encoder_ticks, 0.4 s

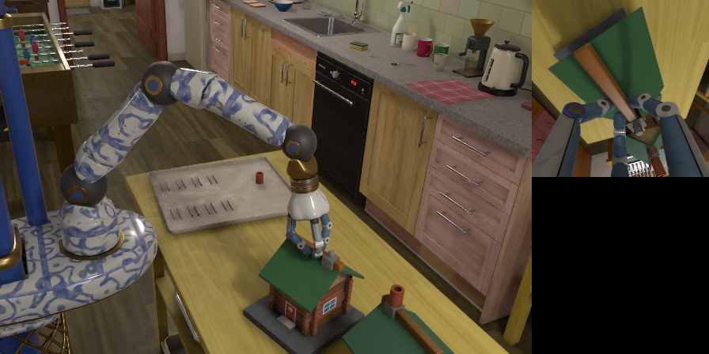R joints 24 33 -24 80 10 57 -6, 492 -380 199, 12 -20 -97, 74 -64 22, 18, tips 0 -15 146, 18 10 147, -13 6 144. Torso joints 533. Base. Camera -30 -1207 900, 38 79 -47, 91 -41 4
2319,2419,1780,2956,2163,2698,1980,18,0,-15,146,18,10,147,-13,6,144,533,0,0,2048

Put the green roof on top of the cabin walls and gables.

2320,2419,1780,2953,2163,2700,1980,26,0,-20,146,22,11,147,-17,8,144,533,0,0,2048
